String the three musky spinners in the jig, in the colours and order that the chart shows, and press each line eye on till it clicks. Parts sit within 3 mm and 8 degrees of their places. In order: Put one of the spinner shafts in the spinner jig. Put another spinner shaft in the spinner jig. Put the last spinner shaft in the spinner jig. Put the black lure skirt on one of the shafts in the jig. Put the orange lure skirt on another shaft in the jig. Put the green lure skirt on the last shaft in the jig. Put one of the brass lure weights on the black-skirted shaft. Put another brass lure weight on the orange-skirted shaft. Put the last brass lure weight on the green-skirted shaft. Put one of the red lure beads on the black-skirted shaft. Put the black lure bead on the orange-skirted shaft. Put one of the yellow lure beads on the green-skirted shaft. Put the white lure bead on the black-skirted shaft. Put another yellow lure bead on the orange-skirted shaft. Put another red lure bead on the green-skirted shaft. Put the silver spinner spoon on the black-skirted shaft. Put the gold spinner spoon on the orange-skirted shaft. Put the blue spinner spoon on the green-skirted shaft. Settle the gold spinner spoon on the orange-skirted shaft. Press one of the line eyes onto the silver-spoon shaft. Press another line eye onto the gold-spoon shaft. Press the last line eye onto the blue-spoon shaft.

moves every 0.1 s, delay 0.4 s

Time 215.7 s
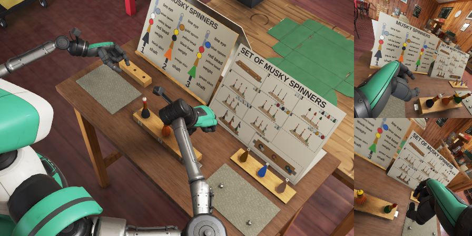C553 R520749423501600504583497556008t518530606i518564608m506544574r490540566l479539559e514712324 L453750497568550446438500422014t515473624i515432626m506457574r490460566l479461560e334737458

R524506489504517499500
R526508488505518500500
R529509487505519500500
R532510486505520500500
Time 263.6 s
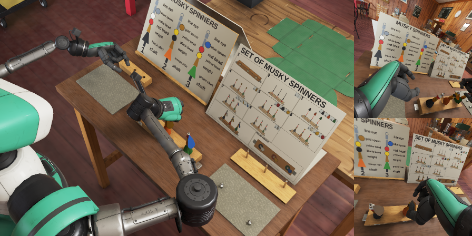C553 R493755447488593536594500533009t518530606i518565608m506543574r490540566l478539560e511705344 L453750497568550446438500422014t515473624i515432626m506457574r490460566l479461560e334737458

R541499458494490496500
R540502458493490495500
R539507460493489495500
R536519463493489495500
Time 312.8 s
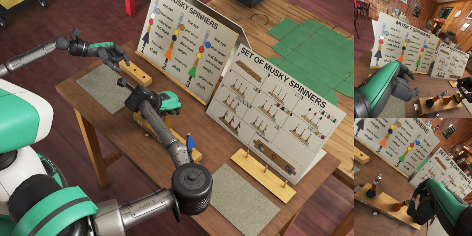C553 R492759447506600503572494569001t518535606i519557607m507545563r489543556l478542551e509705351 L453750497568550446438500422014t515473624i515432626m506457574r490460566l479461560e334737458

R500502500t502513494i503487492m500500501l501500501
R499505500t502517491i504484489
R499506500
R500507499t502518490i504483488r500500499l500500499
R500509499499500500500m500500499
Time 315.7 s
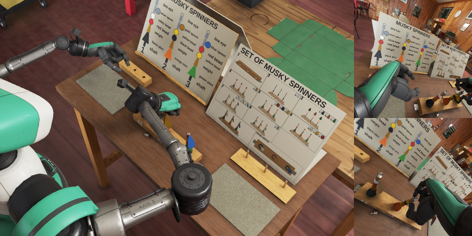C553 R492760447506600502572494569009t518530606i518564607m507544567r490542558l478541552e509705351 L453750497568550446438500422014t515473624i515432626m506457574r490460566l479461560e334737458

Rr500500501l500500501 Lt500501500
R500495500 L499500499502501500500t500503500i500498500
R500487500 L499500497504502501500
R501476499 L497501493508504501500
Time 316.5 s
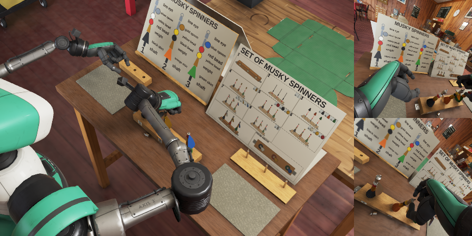C553 R492757447506600502572494569009t518530606i518564607m507544574r490540566l478539559e509704351 L453750496567552447436503423017t515476624i515431626m506456575r490460566l479461560e334737458

R519497475509501509500 L495503485517509503500
R526498468512502511500 L496503485517509503500
R529499462513502513500 L497503485516510503500
R530499460514502513500 L497504485516510503500
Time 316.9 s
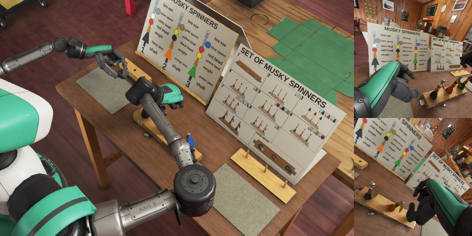C553 R494747444503600505573494568009t518530606i518564607m507544574r490540566l478539559e510700348 L450752492559565452428517433018t515476624i515430626m506456575r490460566l479461560e332736457

R530499460514501514500 L497504485516509502500
R529500461514501514500 L497505485517509502500
R528501463514502514500 L498506485517509502500
R525502467513502513500 L500506485516509503500
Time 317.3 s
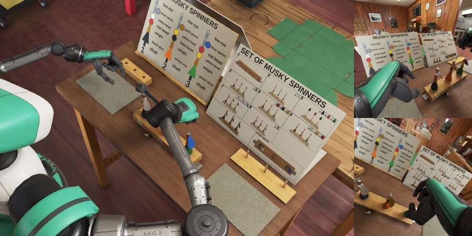C553 R504746431488597522575494565009t518530606i518564607m507544574r490540566l478539559e515704325 L448754486551577462419528449018t515476624i515430626m506456575r490460566l479461560e329734456

R521504472512502512500 L501506485516509503500
R521508472512501511500 L501505486516509502500
R524513468512501511500 L501506487516509502500
R525516467511502510500 L502505488515509502500
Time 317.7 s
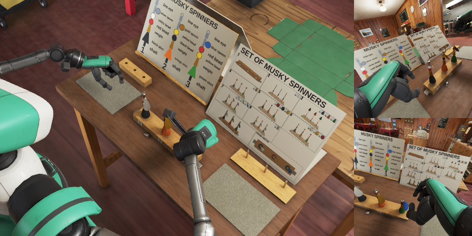C553 R514746416472586542578496562009t518530606i518564607m507544574r490540566l478539559e511706298 L447757480545586476413536467018t515476624i515430626m506456575r490460566l479461560e326732455

R522517471510502510500 L502504490513508502500
R518517476509501509500 L502504491512506502500
R516515481508501507500 L503506490512507502500
R512512485506501506500 L504506489514508502500
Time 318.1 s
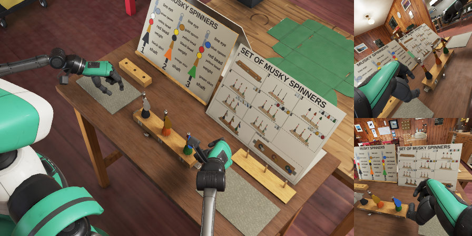C553 R523750404460573556580497560009t518530606i518564607m507544574r490540566l478539559e504706282 L447759475540591491409538487018t515476624i515430626m506456575r490460566l479461560e325730456

R508508490504501504500 L505507487516509503500
L505508486517509503500
L506508485517509502500
L506509486516509502500
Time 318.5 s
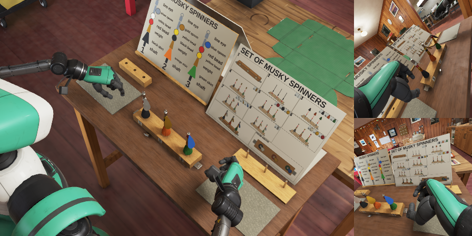C553 R529756395454560565581499559009t518530606i518564607m507544574r490540566l478539559e499705276 L448761471537593504407537504018t515476624i515430626m506456575r490460566l479461560e325730456

L507509486516509502500
L507509486516509503500
L507509486517509503500
L507509487517509502500
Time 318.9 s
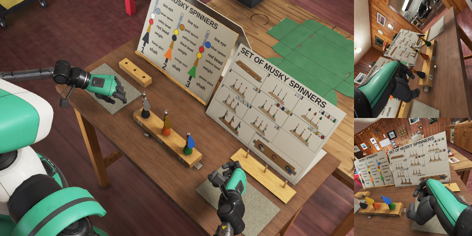C553 R531757393453557567581500558009t518530606i518564607m507544574r490540566l478539559e499705275 L450765466536591522408530524018t515476624i515430626m506456575r490460566l479461560e327732456

L507509487516510502500
L506509489516509503500
L506509490516509503500
L506508491515508502500
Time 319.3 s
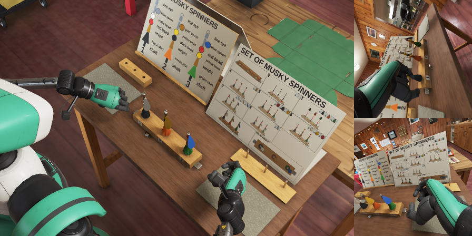C553 R531757394452557567581500558009t518530606i518564607m507544574r490540566l478539559e499705275 L453769461536585538411519541018t515476624i515430626m506456575r490460566l479461560e331736456

L511512490511506501500
L519519488506504501500
L528526488
L535530489
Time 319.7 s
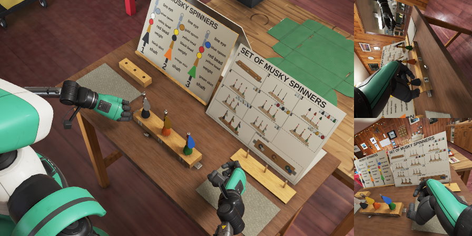C553 R531757394452558567581500558009t518530606i518564607m507544574r490540566l478539559e499705275 L456772458539576552417505556018t515476624i515430626m506456575r490460566l479461560e334740455

L533527492
L524519495
L513510498
L504505498
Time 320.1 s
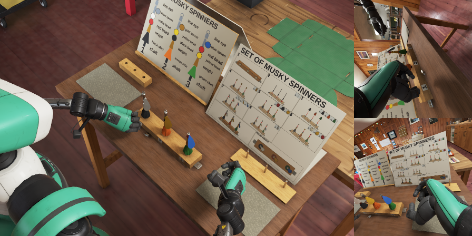C553 R530757394453558567581500558009t518530606i518564607m507544574r490540566l478539559e499705275 L464780453541572556420500559018t515476624i515430626m506456575r490460566l479461560e342749452

hold
Li499498500
Li499498500
hold
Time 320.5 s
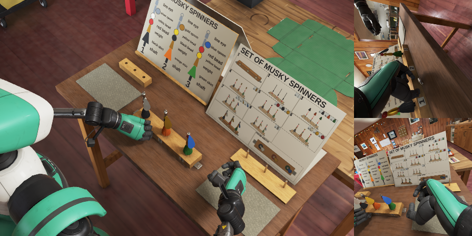C553 R531757394452557567581500558009t518530606i518564607m507544574r490540566l478539559e499705275 L473787451541572556420500560017t515476624i515432625m506456575r490460566l479461560e352756448

hold
L500502501500499500500
L501504500500497500500i499497500
L501506500500497500500i500497500
L501507500500497500500
L500507500500497500500
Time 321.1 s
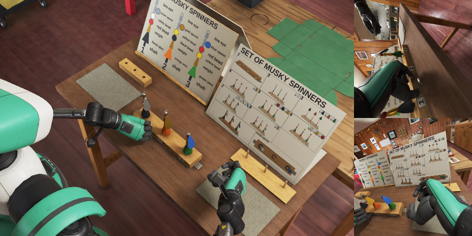C553 R530757394452557567581500558009t518530606i518564607m507544574r490540566l478539559e499705275 L473788451541572556420500560018t515476624i515431625m506456575r490460566l479461560e352757448

L500506500i499498501
L500505500
L501503500
hold
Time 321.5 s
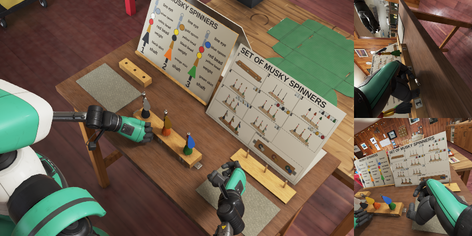C553 R530757393452557567581500558009t518530606i518564607m507544574r490540566l478539559e499705275 L473790451539572557417500556018t515476624i515430625m506456575r490460566l479461560e352758446

hold
Li500499500
Lt500495500i500505500
hold
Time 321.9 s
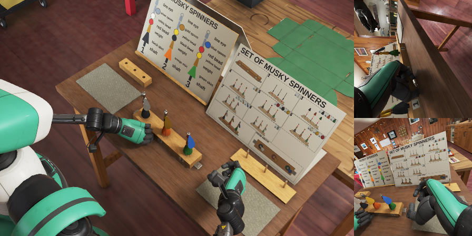C553 R530757393452557567581500558009t518530606i518564607m507544574r490540566l478539559e499705275 L473792451539572558417500555018t515476624i515430626m506456574r490460566l479461560e352759445

L500501501i500505500
Lt501496500i501507500
Lt501496500i501507500
Li501507499
Lt500496500i501509499
Lt500496500i501508499
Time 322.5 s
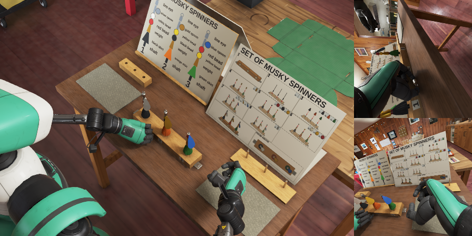C553 R531757393452557567581500558009t518530606i518564607m507544574r490540566l478539559e499705275 L473792450539572558417500555012t515472624i515433626m506456574r490460566l479461560e352759445

Lt500496500
Lt500500499i501503499
Lt500496499i501507498m500500498r500500499l500500499
Lt500495498i501508497m500500497r500500497l500500497
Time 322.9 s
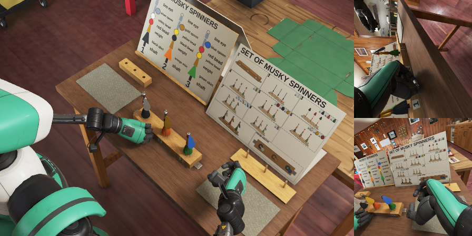C553 R531757394452557567581500558009t518530606i518564607m507544574r490540566l478539559e499705275 L473792451539572558417500555005t515468624i515439626m506456574r490460566l479461560e352759445

Li501507498l501500497
Lt501495499i501507498m500500497r500500497
Lm500500497r500500497l501499498
Lm500500497l500500498
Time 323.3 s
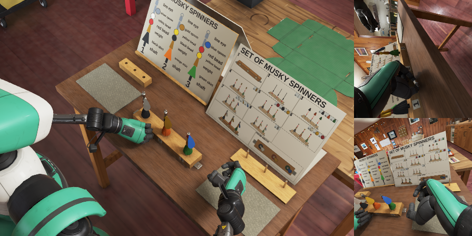C553 R531757393452557567581500558009t518530606i518564607m507544574r490540566l478539559e499705275 L473792451539572558417500555003t515467624i516441626m506456574r490460566l479461560e352759445

Lm500500497r500499498l500499498
L498501499
L496501497
L495500495m500500498r500499499l500499499
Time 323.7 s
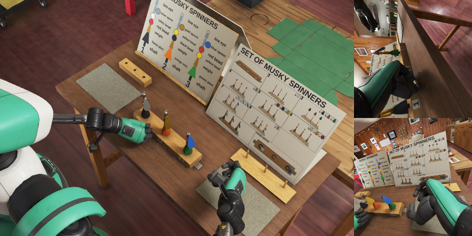C553 R530757393452557567581500558009t518530606i518564607m507544574r490540566l478539559e499705275 L473792451539572558417500555002t515466624i516442626m506456570r490460562l479461556e352759445

L495500494500501500500
L495499493500504500500
L494499493500508500500t501496499i501504499
L493499492500512500500m500500501
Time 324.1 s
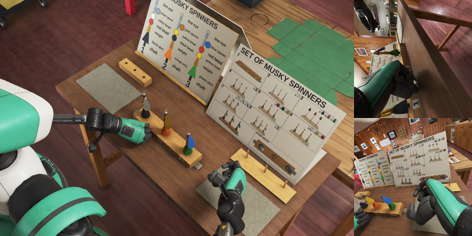C553 R531757394452557567581500558009t518530606i518564607m507544574r490540566l478539559e499705275 L472792451539572558417500555002t515466624i516442626m506456568r490460560l479460554e352759445

L492500491500516500500r500500501l500501501
L492500490500517500500
L492500491500516500500
L494500493499512500500
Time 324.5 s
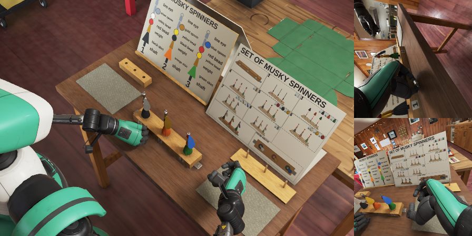C553 R531757394452557567581500558009t518530606i518564607m507544574r490540566l478539559e499705275 L470791448542572556420500560002t515467624i516443626m507456566r490459559l478459554e349758446

L496501496499508500500
hold
L499501499
hold
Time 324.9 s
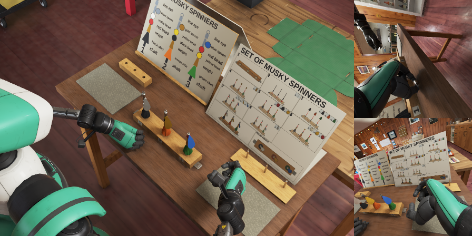C553 R530757394452557567581500558009t518530606i518564607m507544574r490540566l478539559e499705275 L468791444553571546435500576003t516467624i516442626m507456567r490459560l478460555e346749454

hold
hold
Lt501495499m500500501
L500502500t501494498i500505498
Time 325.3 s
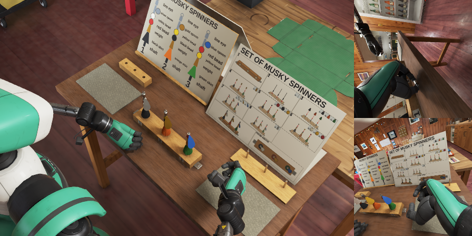C553 R531757394452557567581500558009t518530606i518564607m507544574r490540566l478539559e499705275 L467791442556572542440500580003t515467624i516442626m507456567r490459560l478460555e345747456

Lm500500499r500499499l501500499
L500500500
hold
hold
hold
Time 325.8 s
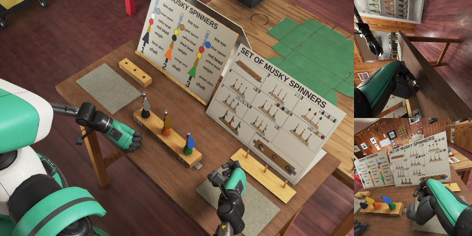C553 R530757394452557567581500558009t518530606i518564607m507544574r490540566l478539559e499705275 L467792442556572541440501580002t515467624i516443626m507456568r490459560l478460555e345747456

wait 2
Lt502496499l500499500
Lt500498500i500502500l500499500
Lt500501500i500499500l500501500
Lt500501500l500501500
Lt500502500i500498500
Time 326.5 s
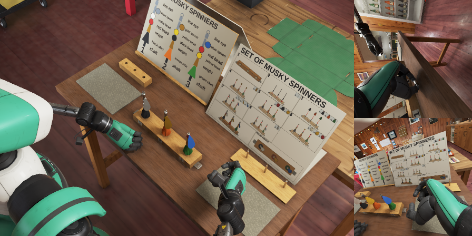C553 R530757394452557567581500558009t518530606i518564607m507544574r490540566l478539559e499705275 L467792442556572541440500580002t515466624i516442625m507456567r490458559l479460554e345747456

Lt500502500i500497500
Lt500505500i499494500
Lt500508500i499488500m500500502r500500502l500500502
Lt500505500i499487499m500499504l500500504
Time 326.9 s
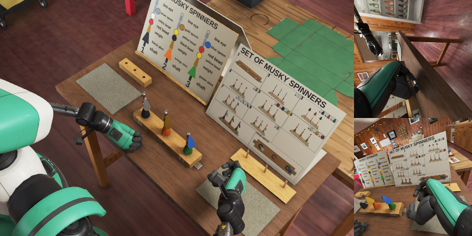C553 R530757394452557567581500558009t518530606i518564607m507544574r490540566l478539559e499705275 L467792442556572541440500580004t515468624i516441626m507456566r490458559l479460554e345747456

Lt500503500i499493500
Li500499500m500499503r499500502l500501504
L500499500m500500502l500500502
Li500502500r500500502
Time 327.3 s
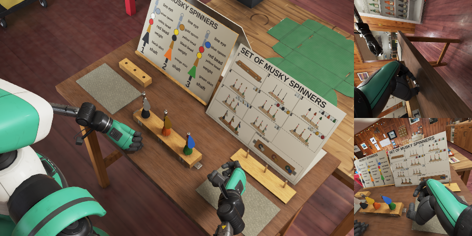C553 R531757394452557567581500558009t518530606i518564607m507544574r490540566l478539559e499705275 L467792442556572541440500580011t515472624i515436625m507456567r490458560l479460554e345747456

Lm499500502r500500502
Li500501500l501500501
L500499500m500500502r500501501
L500493500m500501501r500501501
L500486500m500501501
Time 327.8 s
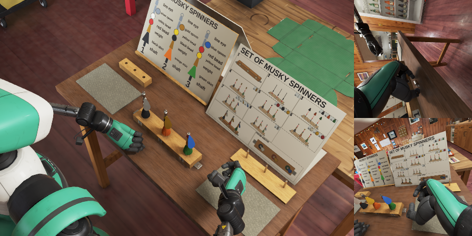C553 R531757394452557567581500558009t518530606i518564607m507544574r490540566l478539559e499705275 L467791442556572541440500580018t515476624i515430625m507455572r490458564l478461559e345747456

L498480502m500501501r500501501
L495478504498499500500
L488477511494497500500
L482475519490494500500
L477474526488493500500
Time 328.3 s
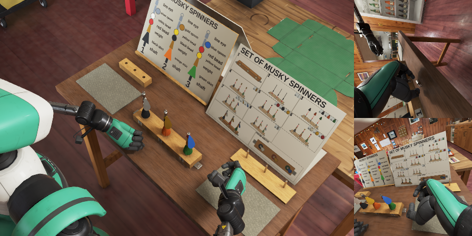C553 R531757394452557567581500558009t518530606i518564607m507544574r490540566l478539559e499705275 L467789442556572541440500580017t515476624i515430625m506456573r490459565l479461560e345746456

L476474529488492500500
L482478524488492500500
L489486516487492500500
L493491512486492500500
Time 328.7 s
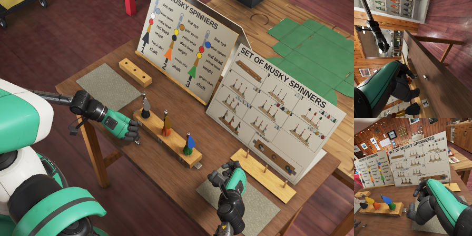C553 R531757394452557567581500558009t518530606i518564607m507544574r490540566l478539559e499705275 L462779446554575538437506577017t515476624i515430625m506457574r490460566l479461560e340739459

L494492513484491501500
L494491514483490500500
L493491515483489500500
L493490515483489500500
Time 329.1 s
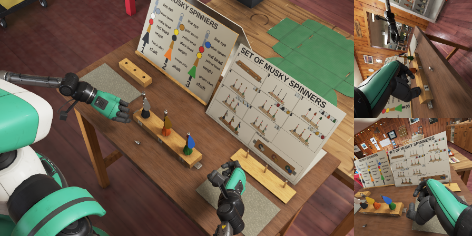C553 R530757394452557567581500558009t518530606i518564607m507544574r490540566l478539559e499705275 L455771456550581530429519567017t515476624i515430625m506457574r490460566l479461560e332727462

L493490516483490500500
L493490516484490500500
L493491516484490500500
L494491516483489500500
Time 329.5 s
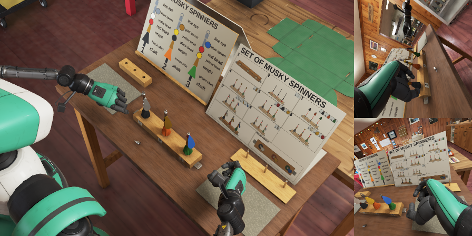C553 R531757394452557567581500558009t518530606i518564607m507544574r490540566l478539559e499705275 L452768461546587517420532551017t515476624i515430625m506457574r490460566l479461560e329722462

L494491516483489500500
L495492515483490500500
L496492515483490500500
L497493514483490500500
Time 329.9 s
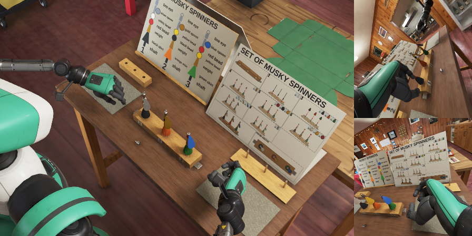C553 R531757394452557567581500558009t518530606i518564607m507544574r490540566l478539559e499705275 L449764467544590503414542530017t515476624i515430625m506457574r490460566l479461560e326718461

L497493514484490501500
L498494514484490501500
L499494515483489500500
L500493515483489500500
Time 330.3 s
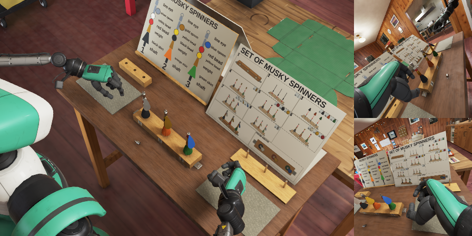C553 R530757394452557567581500558009t518530606i518564607m507544574r490540566l478539559e499705275 L447760473545588487411546506017t515476624i515430625m506457574r490460566l479461560e325716461

L500493516483489500500
L501494515483490500500
L502495515483490500500
L503495515484490500500
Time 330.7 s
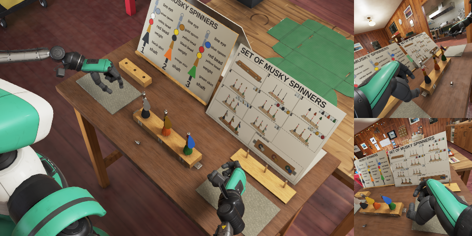C553 R531757394452557567581500558009t518530606i518564607m507544574r490540566l478539559e499705275 L447757478547584473412543482017t515476624i515430625m506457574r490460566l479461560e325716461

L504495515484489500500
L504496514483489500500
L504496514483489500500
L505496513484490501500
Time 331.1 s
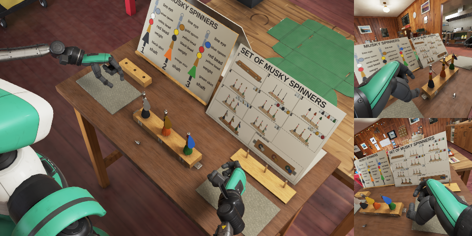C553 R530757394452557567581500558009t518530606i518564607m507544574r490540566l478539559e499705275 L447755484552576461416536459017t515476624i515430625m506457574r490460566l479461560e326717461

L506496513484490501500
L506496513484490500500
L506497513484490500500
L504498510487491500500
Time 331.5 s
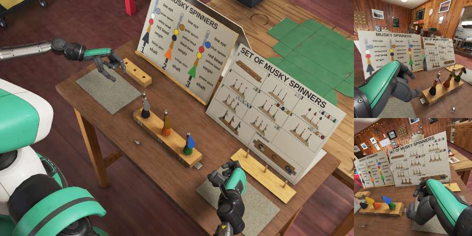C553 R531757394452557567581500558009t518530606i518564607m507544574r490540566l478539559e499705275 L449752490558566452424523440017t515476624i515430625m506457574r490460566l479461560e328718462

L503498507491494500500
L501499503496497500500
hold
L500499500
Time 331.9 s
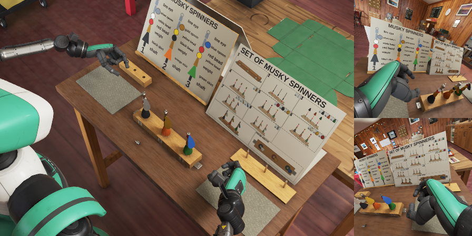C553 R531757394452557567581500558009t518530606i518564607m507544574r490540566l478539559e499705275 L452751495565554447433507426017t515476624i515430625m506457574r490460566l479461560e331720463

L500499500500500500500
Rt500499500i500501500
R495501500498500498500 L500500500
R489503500496499496500
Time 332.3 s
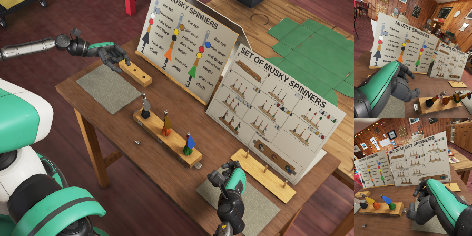C553 R531757394452557567581500558009t518530606i518564607m507544574r490540566l478539559e499705275 L453750497568550446438501422017t515476624i515430625m506457574r490460566l479461560e331720464

R481504500494498494500
R475506500492498492500
R470507501491498490500
R468507505491498490500
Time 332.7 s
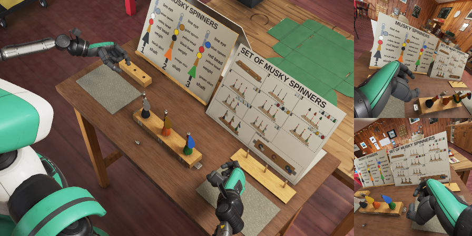C553 R529758394453560565581500558010t518529606i518565607m507544574r490540566l478539559e498705275 L453750497568550446438501422017t515476624i515430625m506457574r490460566l479461560e331720464

R466506509490497490500
R468505511490497489500
R473503512490498489500
R477501513490498488500
